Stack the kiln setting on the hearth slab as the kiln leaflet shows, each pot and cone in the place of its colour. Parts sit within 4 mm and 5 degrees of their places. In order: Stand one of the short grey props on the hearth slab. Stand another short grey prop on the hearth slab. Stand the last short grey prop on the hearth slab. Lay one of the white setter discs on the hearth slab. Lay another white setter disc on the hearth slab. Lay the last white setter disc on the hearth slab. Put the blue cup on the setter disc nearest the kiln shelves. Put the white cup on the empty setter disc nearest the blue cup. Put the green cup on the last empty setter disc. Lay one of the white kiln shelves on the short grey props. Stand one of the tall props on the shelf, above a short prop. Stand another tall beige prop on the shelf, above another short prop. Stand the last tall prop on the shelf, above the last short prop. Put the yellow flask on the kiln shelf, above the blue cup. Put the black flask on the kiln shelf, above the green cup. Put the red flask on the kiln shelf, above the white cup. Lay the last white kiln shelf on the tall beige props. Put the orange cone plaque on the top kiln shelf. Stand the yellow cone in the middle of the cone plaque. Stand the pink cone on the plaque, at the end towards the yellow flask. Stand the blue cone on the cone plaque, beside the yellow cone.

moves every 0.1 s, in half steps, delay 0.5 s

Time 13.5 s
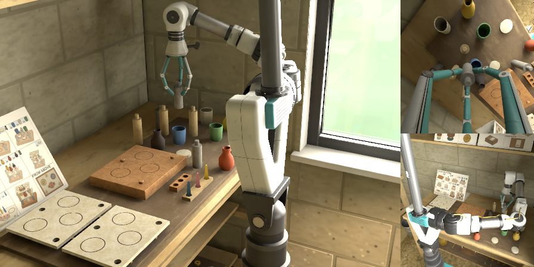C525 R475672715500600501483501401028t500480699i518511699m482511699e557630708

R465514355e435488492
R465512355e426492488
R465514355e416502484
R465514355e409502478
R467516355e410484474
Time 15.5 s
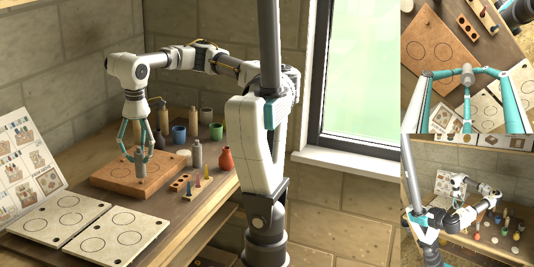C525 R450690617500600501483501401028t500480699i518511699m482511699e500629689

R502504498498500500500t500512497i483491494m519490493
R502514500496500502500
R502520500
R502520500
R502518498
R500516496
R500512498
R502506498
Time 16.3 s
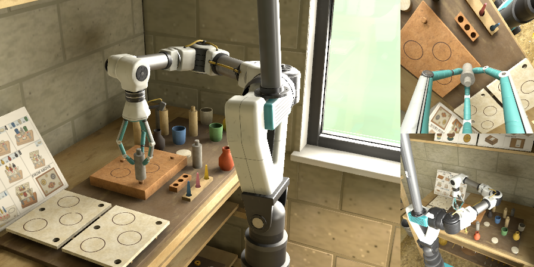C525 R450692617499600499483499401029t500480699i518511699m482511699e501630690

hold
hold
hold
hold
hold
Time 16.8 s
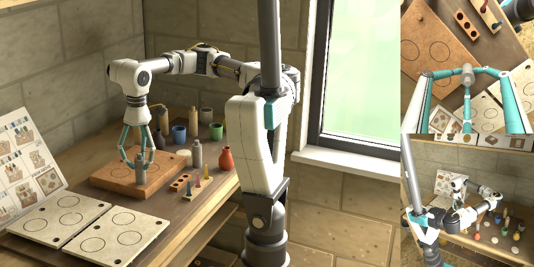C525 R450696617499600499483498401029t500480699i518511699m482511699e501632690

Rt500506498i491496497m509494497
Rt500499500i500500501m500500501
Ri501500500m499500500
Rt500498500i501500500m499501500
Rt500498500i502501499m499501499
Rt500497500i502501500m498501500
Rt500493500i506503500m494503500
Rt500493500
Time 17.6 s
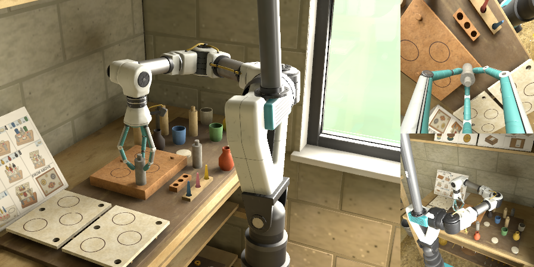C525 R450696617499600499483498401033t500479699i520512699m480512700e501632690

hold
hold
hold
hold
R500478496t500499501i501501500
R502452498
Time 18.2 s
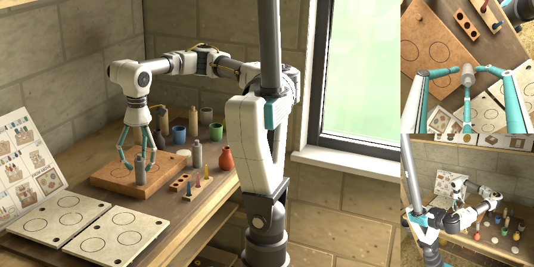C525 R450696617499600499483498401048t500470699i526515699m473515700e501632690

R509418505t500499500
R520396516
R543398539
R566416561
R586450581e610482562
R598480593e630494563
R602508597502500498500e642512562
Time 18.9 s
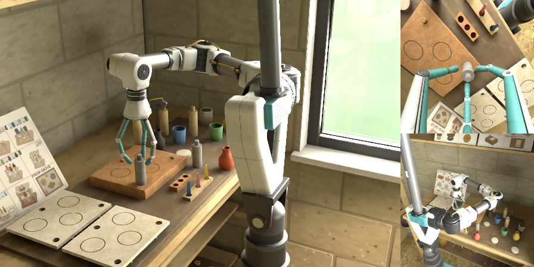C525 R451686618499600499483498401049t500469699i527516699m473515700e502628690

R602524597e651522555
R602534595
R601538593502500498500
R599538591
R595538588
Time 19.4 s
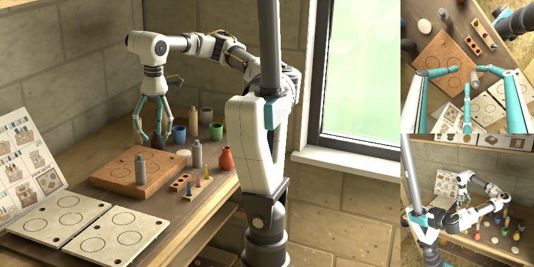C525 R466676634498600499483498401049t500469699i527516699m473515700e522623701

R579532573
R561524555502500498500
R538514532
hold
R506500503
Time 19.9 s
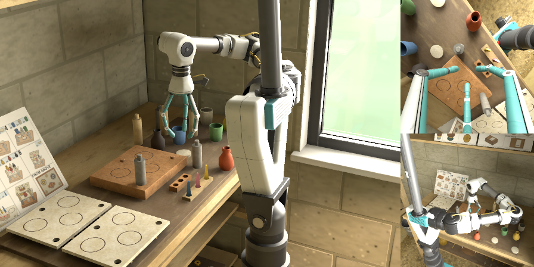C525 R486684653499600499483499401049t500469699i527516699m473515700e554629708

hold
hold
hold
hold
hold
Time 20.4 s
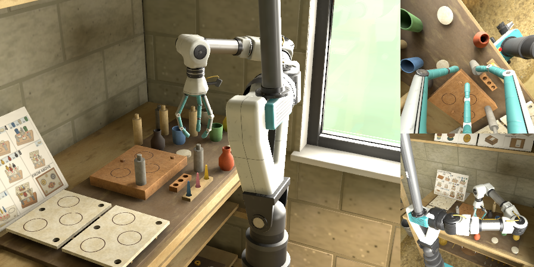C525 R494687660500600499483499401049t500469699i527516699m473515700e567630708

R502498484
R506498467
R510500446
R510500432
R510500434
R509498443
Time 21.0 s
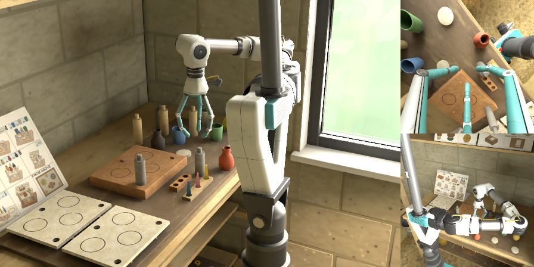C525 R494687660500600500483500401049t500469699i527516699m473515700e567630708

R508498463
Re496494500
hold
hold
R500498496
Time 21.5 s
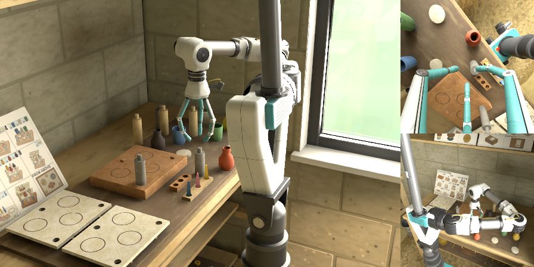C525 R496688651500600500483500401049t500469699i527516699m473515700e560630708

hold
R500498496502502500500
hold
hold
R502498498500500500500
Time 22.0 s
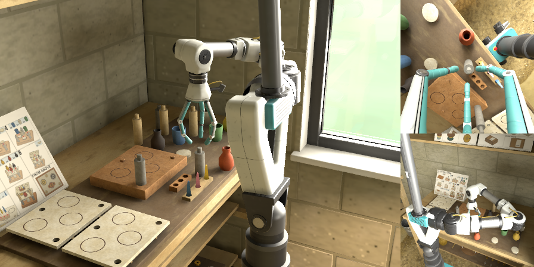C525 R496688647500600500483500401049t500469699i527516699m473515700e558630708

hold
hold
hold
R501518492
R503540488
R503566488500498500500
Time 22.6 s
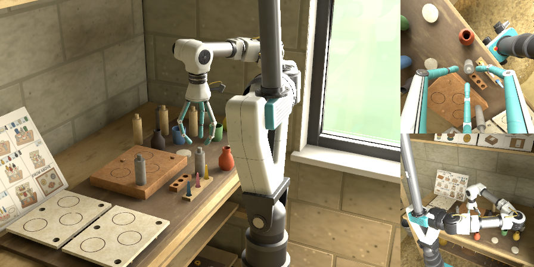C525 R496688647500600500483500402049t500469699i527516699m473515700e558630708

R503580492
R501574494
R502558496t500502500i498499500m503498500e518514500
R502534496t500504500i496497500m505497500
R502518496t500504500
